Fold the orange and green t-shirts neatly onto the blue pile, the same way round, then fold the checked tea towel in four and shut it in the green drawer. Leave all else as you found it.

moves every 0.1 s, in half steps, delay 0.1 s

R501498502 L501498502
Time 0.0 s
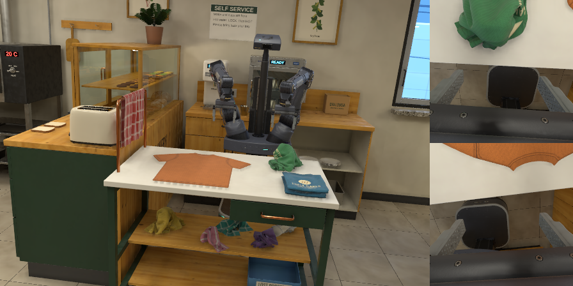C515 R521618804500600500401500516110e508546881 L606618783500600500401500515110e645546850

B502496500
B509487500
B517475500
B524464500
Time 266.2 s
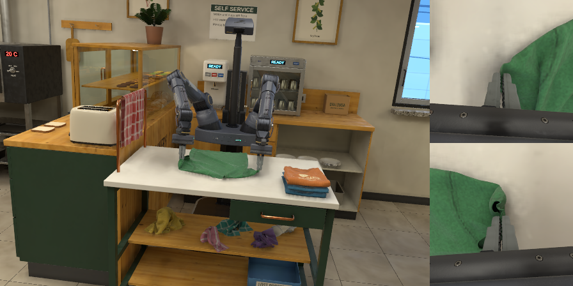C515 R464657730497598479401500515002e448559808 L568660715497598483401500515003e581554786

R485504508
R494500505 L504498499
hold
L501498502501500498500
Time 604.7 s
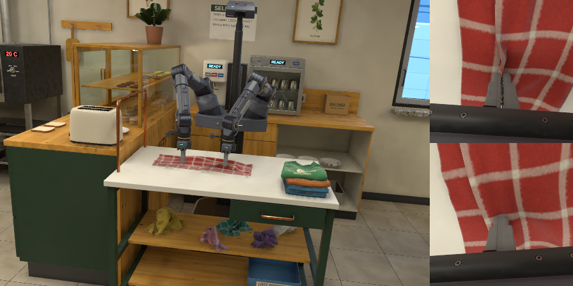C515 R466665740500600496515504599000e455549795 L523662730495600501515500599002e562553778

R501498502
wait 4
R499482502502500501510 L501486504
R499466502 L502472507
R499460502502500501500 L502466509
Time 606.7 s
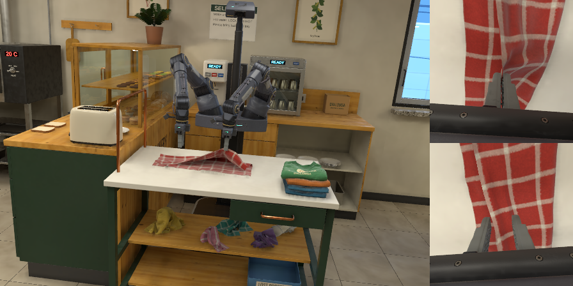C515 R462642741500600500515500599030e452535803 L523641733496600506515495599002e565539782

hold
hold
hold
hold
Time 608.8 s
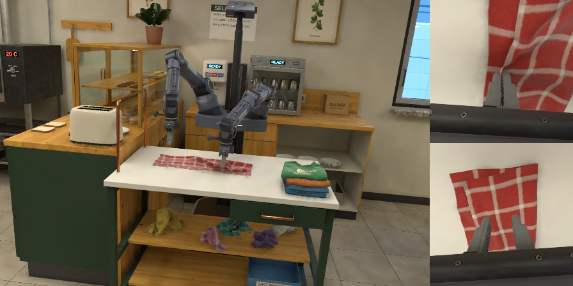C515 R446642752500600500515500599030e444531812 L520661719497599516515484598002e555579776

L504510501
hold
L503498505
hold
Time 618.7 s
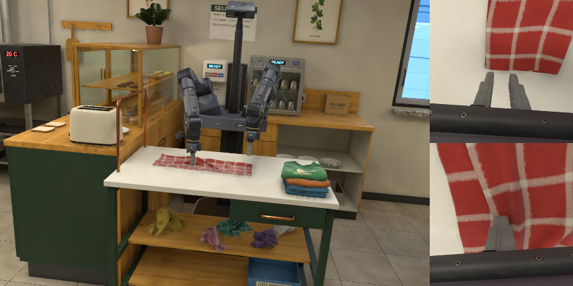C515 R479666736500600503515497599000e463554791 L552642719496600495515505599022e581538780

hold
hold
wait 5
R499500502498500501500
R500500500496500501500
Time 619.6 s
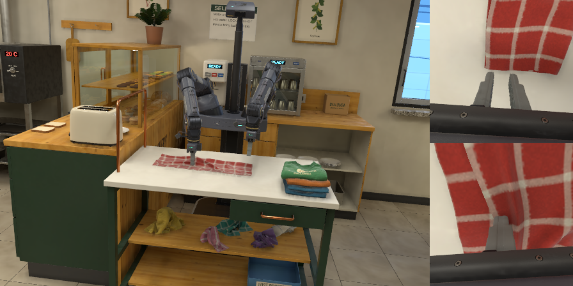C515 R479666737500600503515497599000e463553791 L552642719496600495515505599022e581538780

R497498495496500501500
R495498490
R494498486
R494498486
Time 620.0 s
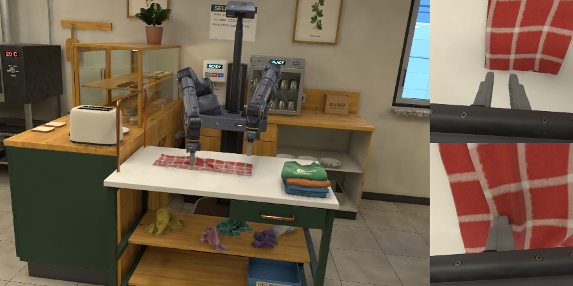C515 R478666735500600500515500599000e463554791 L552642719496600495515505599022e581538780

R494500486
R494500486
R494498486
R492498485
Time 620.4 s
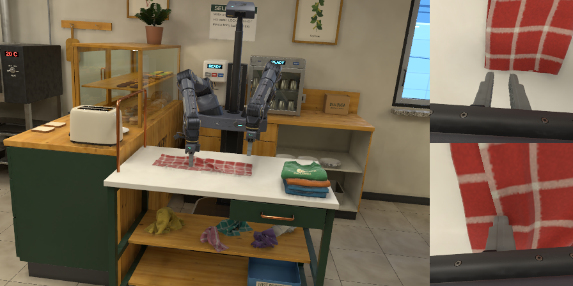C515 R477666732500600500515500599000e463556790 L552642719496600495515505599022e581538780

R492498485
R494500486
R494498486
R493498488
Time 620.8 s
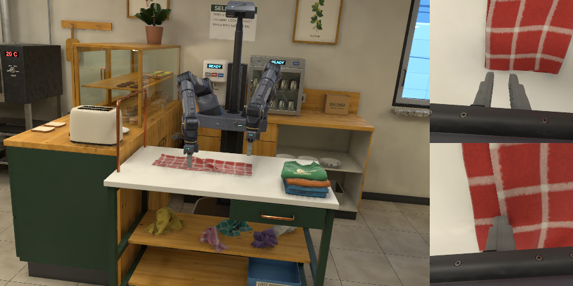C515 R475666728500600500515500599000e464560789 L552642719496600495515505599022e581538780

R494498486
R493498488
R496498493
hold
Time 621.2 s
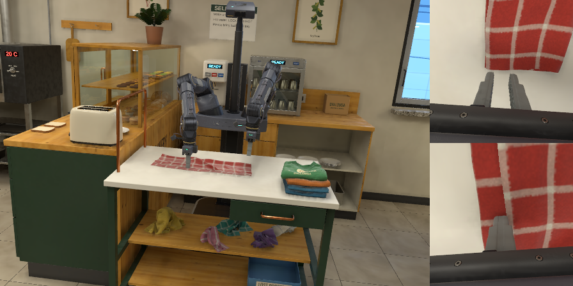C515 R473666725500600500515500599000e464562789 L552642719496600495515505599022e581538780

hold
hold
R503490505500500500510
R506480508500500500515
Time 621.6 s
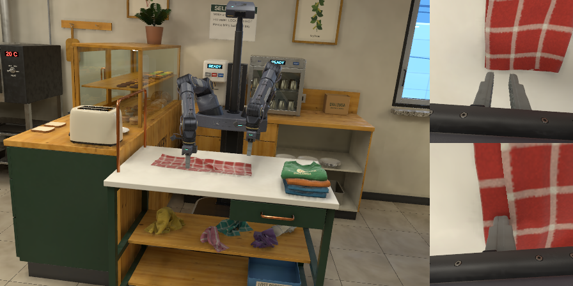C515 R473666725500600500515500599000e464562789 L552642719496600495515505599022e581538780

R508476509
R508478509498500499523
R509488513
R508496517500500500507
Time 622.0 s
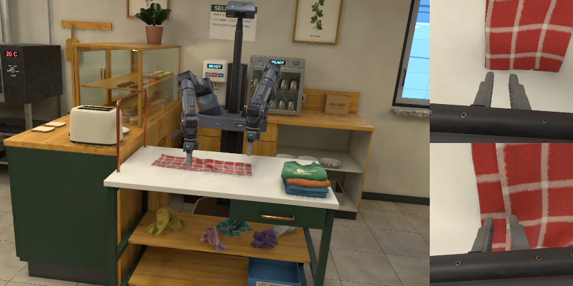C515 R475662726500600500515500599023e464558790 L552642719496600495515505599022e581538780

R507502519e493498502
R506502516
R504506509
R503510505
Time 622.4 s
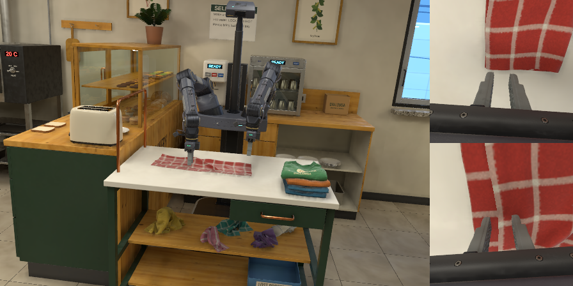C515 R476663729500600500515500599030e463555790 L552642719496600495515505599022e581537780

R501512502
R499512502
R499514502
R501512502500500500496
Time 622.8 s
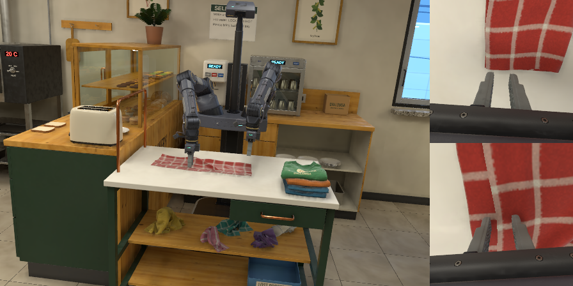C515 R476665729500600500515500599030e463557790 L552642719496600495515505599022e581538780

R501506502
R501502504500500500490
R502502507500500500493
R502502507500500500497
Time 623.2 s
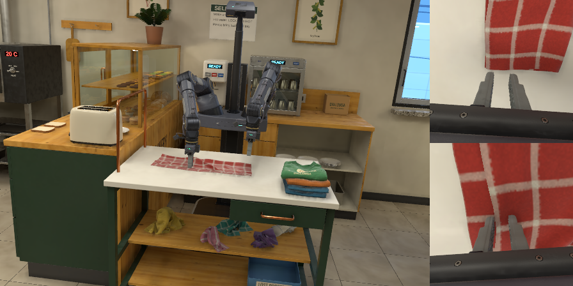C515 R477666730500600500515500599020e463558789 L552642719496600495515505599022e581537780

R502502509
R502502509500500500494
hold
R500504506500500500496
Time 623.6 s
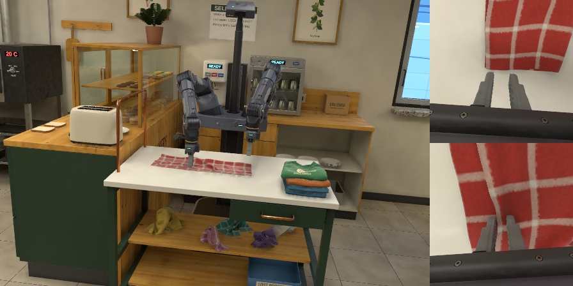C515 R477666731500600500515500599015e463557790 L552642719496600495515505599022e581538780

R502502509
R501502511500500500495
R502504509
R500504508500500500497
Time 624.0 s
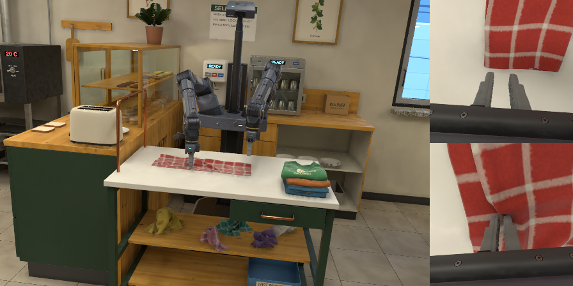C515 R477666731500600500515500599007e463557790 L552642719496600495515505599022e581538780

R502504509
R500504508
R501504511
hold
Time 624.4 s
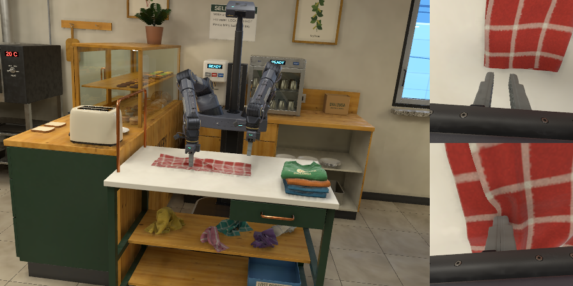C515 R477666732500600500515500599000e463556790 L552642719496600495515505599022e581538780

hold
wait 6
R499500504
R498498499
R496498491
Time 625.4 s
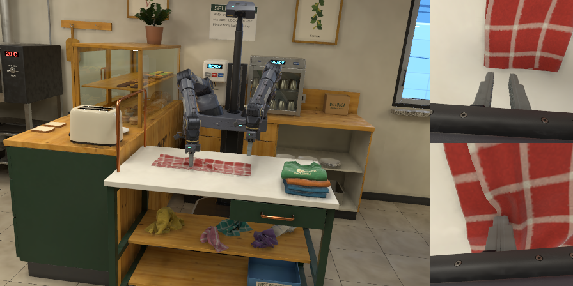C515 R477666733500600500515500599000e463556790 L552642719496600495515505599022e581538780

R494498486
R494500484
R494500484
R495498482
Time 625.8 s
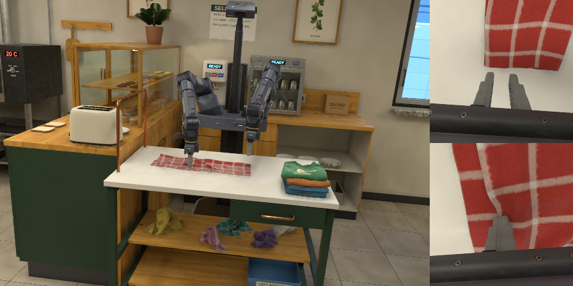C515 R476666729500600500515500599000e463558790 L552642719496600495515505599022e581538780

R493498481
R495500482
R494498484
R494498484
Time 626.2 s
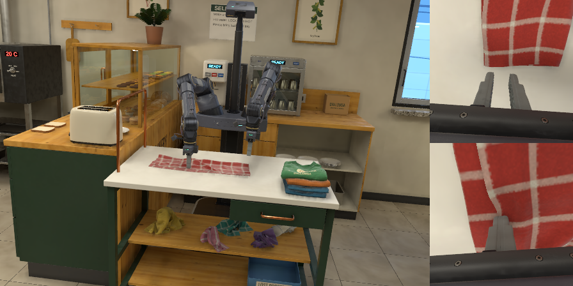C515 R474666725500600500515500599000e464562789 L552642719496600495515505599022e581537780

R493500481
R493500481
R492496485500500500507
R486476498500498500500
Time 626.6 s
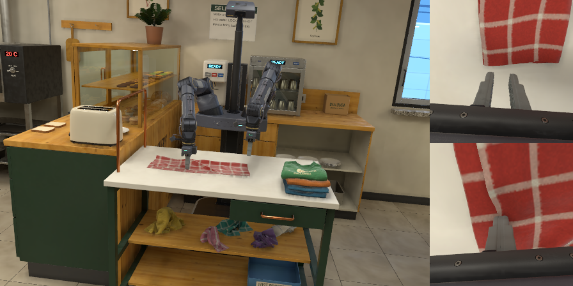C515 R473666721500600500515500599000e465566788 L552642719496600495515505599022e581537780

R479454515500496500510
R473440521498496499500
R472444523500496500507
R467450534500492500500
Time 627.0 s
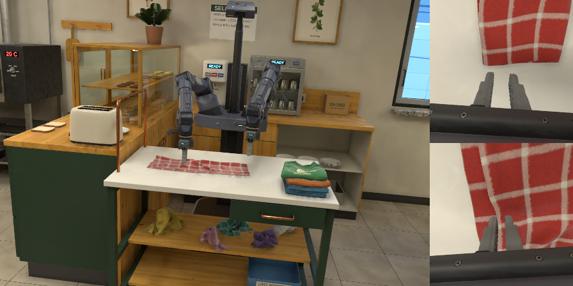C515 R468657723500600500513500599016e462559790 L552642719496600495515505599022e581537780

R459456549500486500508e456448531
R455458554500484500500e453448539
R457460554500486500507e460452538
R455458554500486500500e461454541
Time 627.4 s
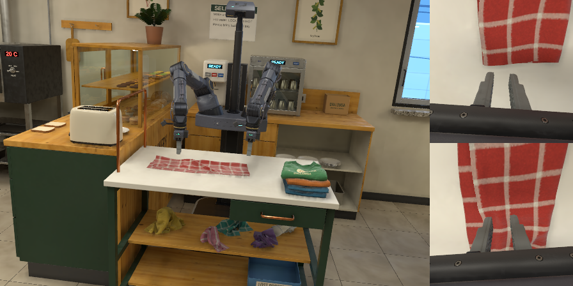C515 R459647733500600500503500600031e453546797 L552642719496600495515505599022e581538780

R457458556502484501508e463456543
R457458554502484501500
R461462549500486500500
R474476532
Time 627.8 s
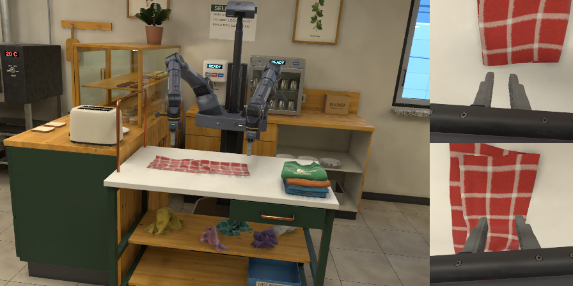C515 R450639744500600500491500600040e445535807 L552642719496600495515505599022e581537780

hold
hold
hold
R501498502
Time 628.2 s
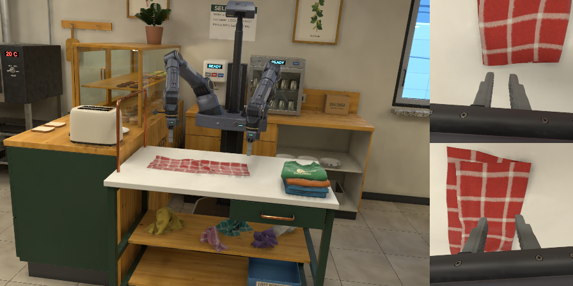C515 R448637747500600500489500599040e443532811 L552642718496600495515505599022e581538780

hold
R498502501500490500503 L512492510499496504500
R490512497500476500500 L529480523499488512500
R485518494498466501506 L541472531499482518500
R485518494498462501500 L544470534498482520500
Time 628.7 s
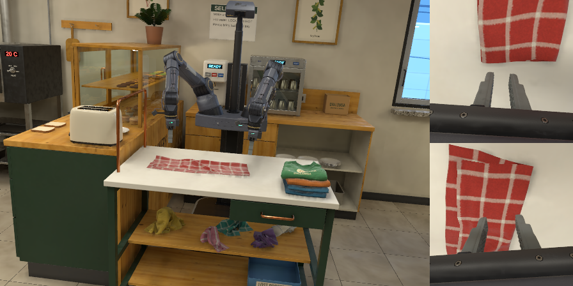C515 R446638747500600500481500598043e442534811 L555640721492600494511506599022e585534782

R483518495498462499503 L544470536496482520500
R485518496498462499500 L544470536496480520500
R483518495498462501503 L543472533498480520500
R483520495498460501500 L544472534498480520500
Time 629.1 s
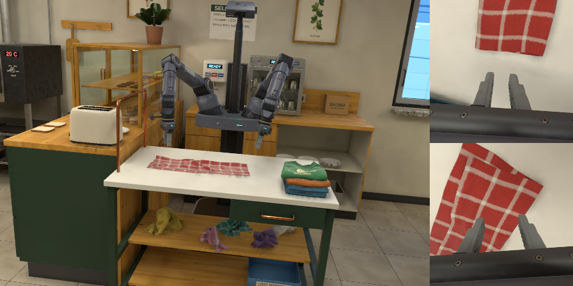C515 R442643745500600498451502587052e438539810 L565633728477597490493509599022e603524791

R485520494498462499504 L544470536498482520500
R483518493498462499500 L542470535498482520500
R483518495498462499500 L544472534498482520503
R483518495498462501500e484530499 L544472534498480520500
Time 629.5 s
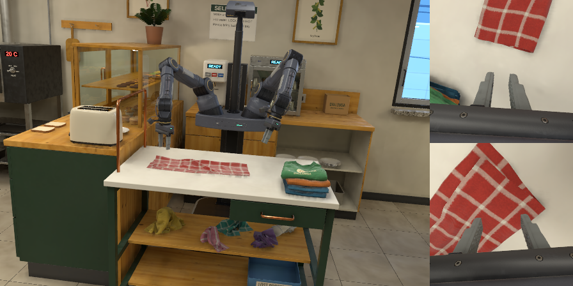C515 R439647744501600498430502572056e436543810 L574628734466593485480508598022e614520798

R485520496498462501506e484532499 L543470533496480520500
R483520493498462499500 L542470535496482520500
R483518493498464499503 L542472535498482520500
R483518495498462501500 L543472533498482520500
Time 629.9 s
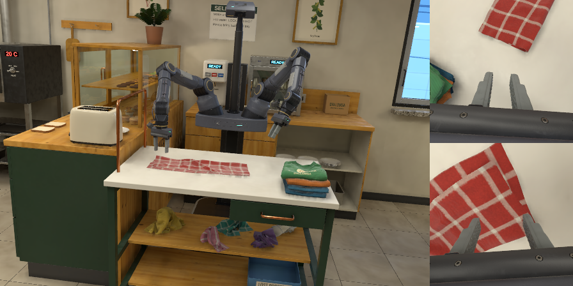C515 R435651742502600497412503548062e432550810 L584621741455586477464506593025e626517810

R485518496498462501503 L543472533498482520500
R485518496498462499500 L542472535498482520500
R487522496500470500500 L534478526498486514500
R494526498 L515488513498494506500
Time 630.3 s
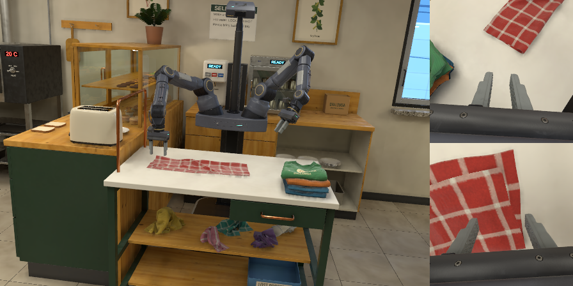C515 R432656740503600496402504521068e430556810 L593615748446578469451501587025e634515823

R498528499
R500528500
R501530502
R499528502
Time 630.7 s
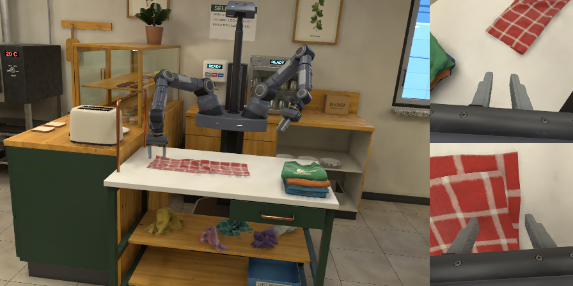C515 R431662740503600497401503515068e430561808 L595614750445577467448500586025e635514825

R499520502
R499510504
hold
hold
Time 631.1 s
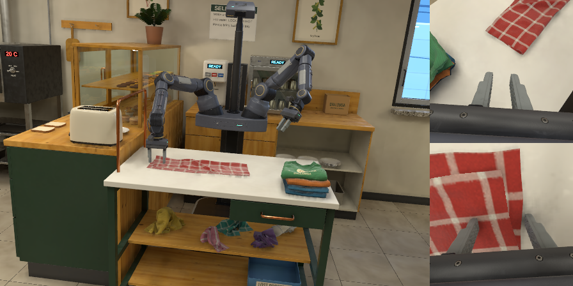C515 R431667740503600496401503515068e430563807 L595614750445577467448500586025e635514825

R501500502500500500495
R504500501500500500490
R506500502
R508500502498500499488
R508500502
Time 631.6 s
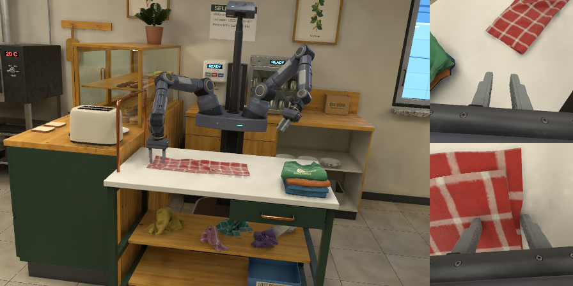C515 R431667740502600497401503515058e431563807 L595614750445577467448500586025e635514825

R508500500500500500494
R508500500
R506500502500500500495
R506500502
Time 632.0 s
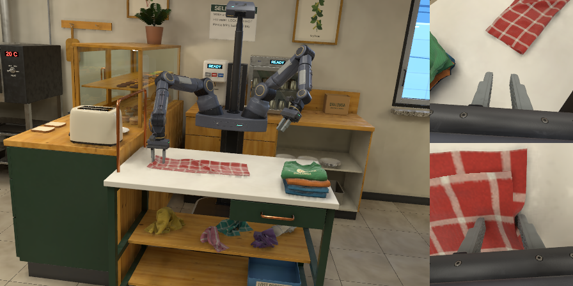C515 R433667740502600496401503515048e431563806 L595614750445577467448500586025e635514825

R506502500500500500495
R506502500
R506502502500500500496
R506502502
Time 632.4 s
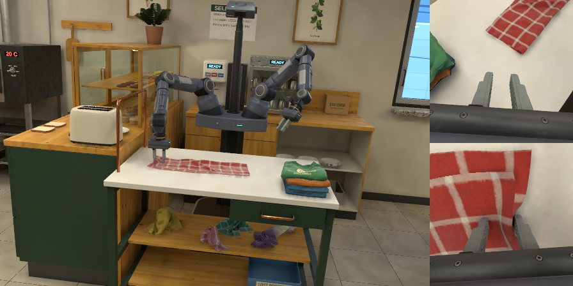C515 R434667740503600496401503515037e431563806 L595614750445577467448500586025e635514825

R506502500500500500495
R508502500
R508502502500500500495
R508502502
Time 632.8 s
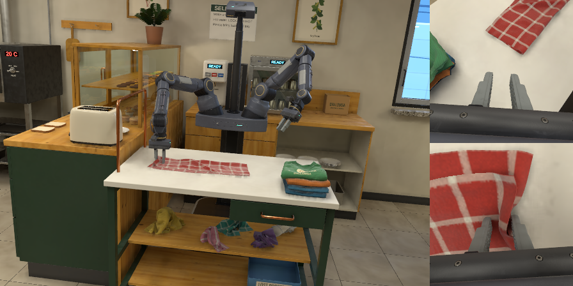C515 R435667739503600496401503515028e432563806 L595614750445577467448500586025e635514825

R506502502500500500495e501506498
R506502500e500506500
R506502500498500501494e498506499
R506502502e501502498
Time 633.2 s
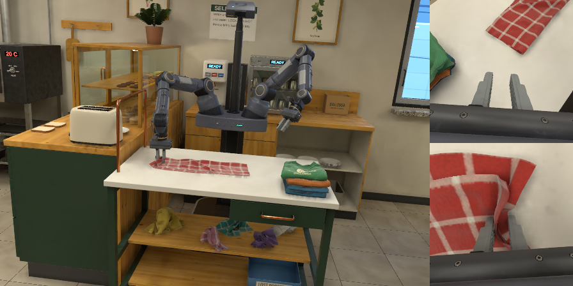C515 R437666739503600496401504515014e432563806 L595614750445577467448500586025e635514825

R506502502500500500496
R508504502
R508504502500500500496
R508504502
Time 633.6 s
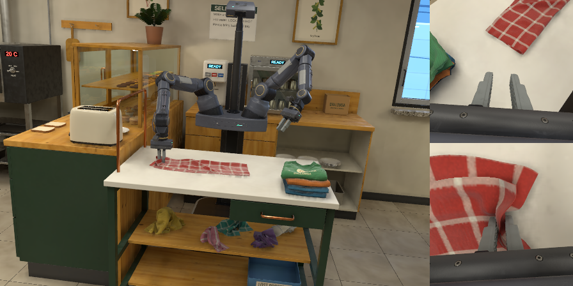C515 R437666739503600496401503515011e432563806 L595614750445577467448500586025e635514825

R506504502
R506504502
R508504502
hold
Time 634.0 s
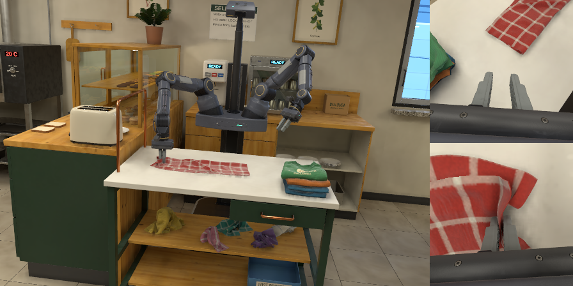C515 R438666739502600496401503515006e432562805 L595614750445577467448500586025e635514825

hold
R501504502
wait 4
R510486501
R518468501499498498500
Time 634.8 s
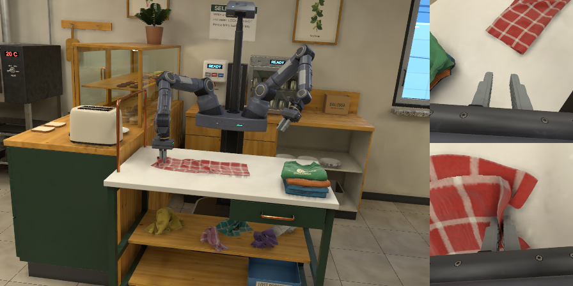C515 R439666739502600496401503515006e433562805 L595614750445577467448500586025e635514825

R519458499497498497495
R518458501
R519456499499498498500
R519458499
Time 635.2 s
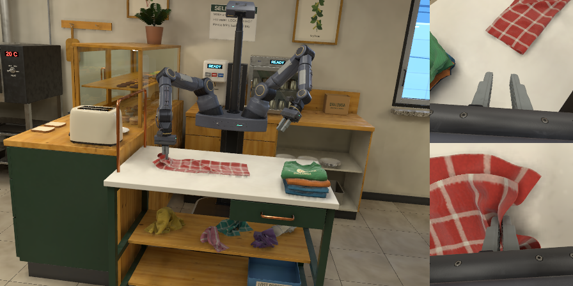C515 R443659738504600495401505515003e433556806 L595614750445577467448500586025e635514825

R518458501499500498500
R520458502499500498500
R529464500500498500500
R538470498499498504500
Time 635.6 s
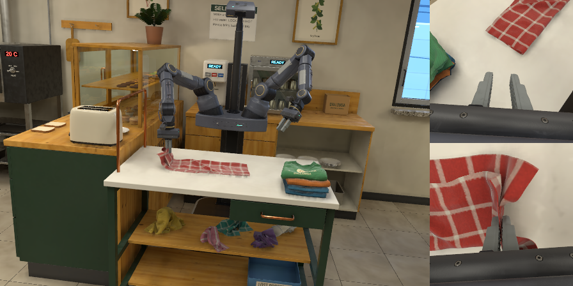C515 R448649738506600494401506514003e435549808 L595614750445577467448500586025e635514825

R540474499498498506500
R540474497e521484492
R540474497501500504500e521486492
R542472500500500506500e523484492
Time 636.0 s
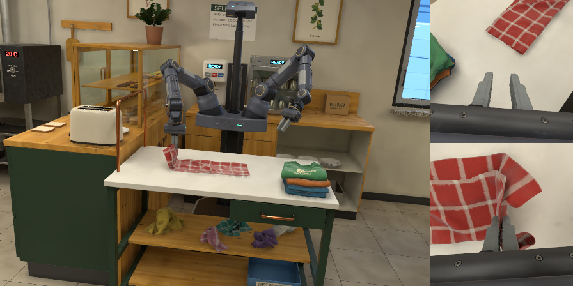C515 R456644737503600494401504512003e439545807 L595614750445577467448500586025e635514825

R542472500498498506500e527480491
R540474499498498506500e527482491
R540474497
R540474497499500504500
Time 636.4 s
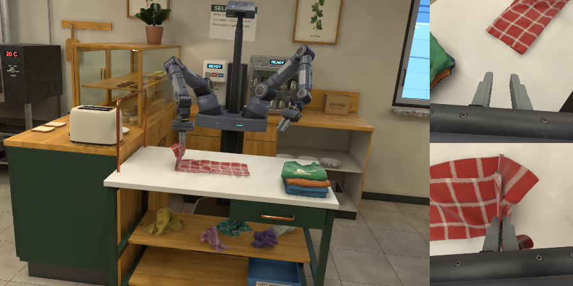C515 R465638736498600493401499512003e444540805 L595614750445577467448500586025e635514825

R542472500498500506500
R540472499500498506500
R540472499500498506500
R540474499500500506500
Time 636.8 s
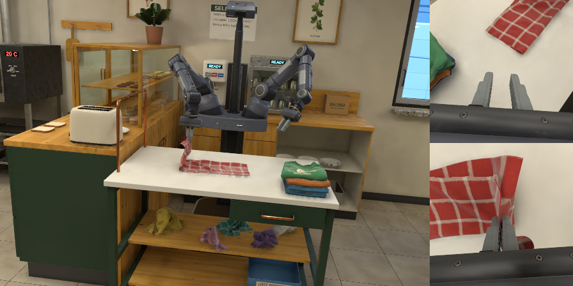C515 R474633735495600493401495511003e450537803 L595614750445577467448500586025e635514825

R540474499498500506500
R540478499499498504500
R542492500499498504500
R540508497499500504500
